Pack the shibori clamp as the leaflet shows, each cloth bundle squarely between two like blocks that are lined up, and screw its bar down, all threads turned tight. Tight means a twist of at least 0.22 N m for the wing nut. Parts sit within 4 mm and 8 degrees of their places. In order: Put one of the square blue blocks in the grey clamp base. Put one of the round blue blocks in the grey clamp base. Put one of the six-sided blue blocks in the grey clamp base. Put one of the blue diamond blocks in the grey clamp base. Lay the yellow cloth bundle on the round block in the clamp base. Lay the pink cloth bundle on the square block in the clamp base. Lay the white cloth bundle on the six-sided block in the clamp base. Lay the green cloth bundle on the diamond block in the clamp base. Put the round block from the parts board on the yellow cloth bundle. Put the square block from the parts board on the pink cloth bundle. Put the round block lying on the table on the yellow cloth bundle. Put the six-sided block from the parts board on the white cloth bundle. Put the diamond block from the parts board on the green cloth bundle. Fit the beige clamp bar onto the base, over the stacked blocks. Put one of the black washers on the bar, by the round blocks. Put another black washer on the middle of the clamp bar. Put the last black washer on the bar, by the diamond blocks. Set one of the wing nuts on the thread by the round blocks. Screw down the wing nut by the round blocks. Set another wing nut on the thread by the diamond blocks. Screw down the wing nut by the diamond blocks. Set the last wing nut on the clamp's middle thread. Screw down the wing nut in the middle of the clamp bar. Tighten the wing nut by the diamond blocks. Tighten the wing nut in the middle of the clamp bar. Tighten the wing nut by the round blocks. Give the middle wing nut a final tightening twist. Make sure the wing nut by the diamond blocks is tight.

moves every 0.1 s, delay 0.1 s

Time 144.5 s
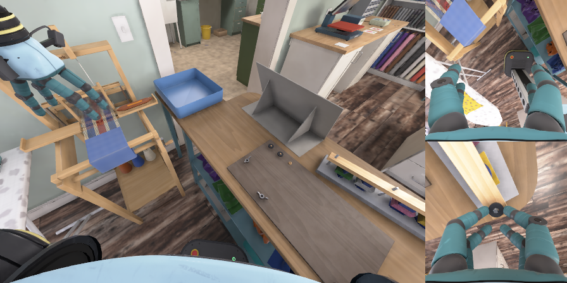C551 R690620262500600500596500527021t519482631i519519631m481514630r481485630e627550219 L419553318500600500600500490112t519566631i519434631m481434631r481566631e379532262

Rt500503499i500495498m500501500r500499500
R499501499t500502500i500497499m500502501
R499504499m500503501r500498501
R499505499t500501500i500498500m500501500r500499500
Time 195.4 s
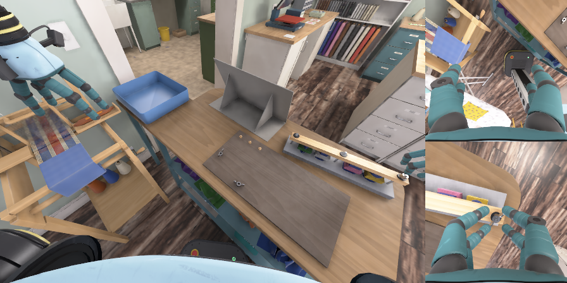C552 R672612312503599510595500470020t518481631i519518631m481518631r481482631e627555242 L419553318500600500600500490112t519566631i519434631m481434631r481566631e379532262

Ri500499500m500499500
Rr500501500
Rt500501500
Rm500499500
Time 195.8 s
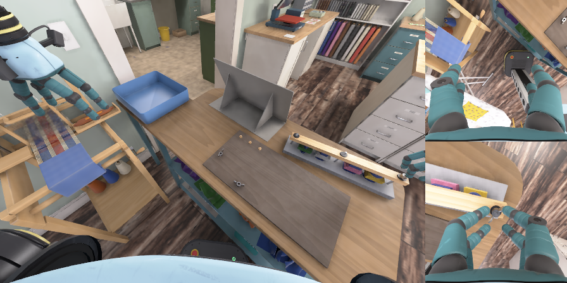C552 R671613310500600501595500470019t518482631i519518631m481518631r481482631e626555247 L419553318500600500600500490112t519566631i519434631m481434631r481566631e379532262

R499497500
R496489500
R489481502t500499500
R472483505500501500500
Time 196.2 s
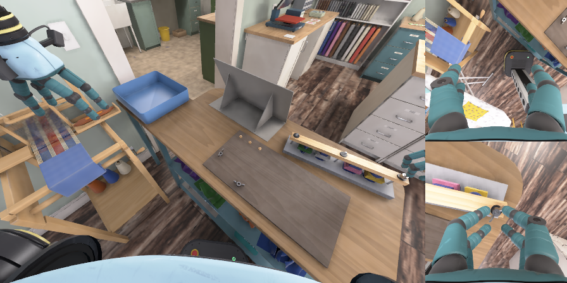C552 R671612310500600500595500470018t518483631i519517631m481517631r481483631e626555247 L419553318500600500600500490112t519566631i519434631m481434631r481566631e379532262

R454491509500502500500t501500500
R437501512t500501500
R425507515500503500500
R418510517500503501500
